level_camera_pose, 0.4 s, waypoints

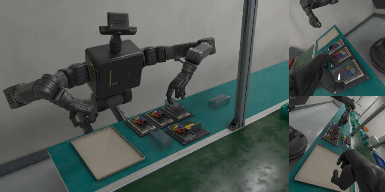R -265 540 899, 0 100 0, 92 0 38, 7, tips 18 31 107, 18 63 108, 6 43 74, -10 40 66, -21 39 60. L 120 586 1175, 1 100 0, 81 -1 59, 60, tips 15 -9 124, 24 -84 125, 7 -84 125, -10 -40 66, -21 -39 59. Base. Camera 661, -3 43 90, 100 7 0
R434635475500600500592500538007t500500500i500500500m500500500r500500500l500500500 L530647544501600500581499559060t500500500i500500500m500500500r500500500l500500500 B500500500

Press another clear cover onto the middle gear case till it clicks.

Ri500499500 L545645548501600501542499591061t500501500m500501500r500499500
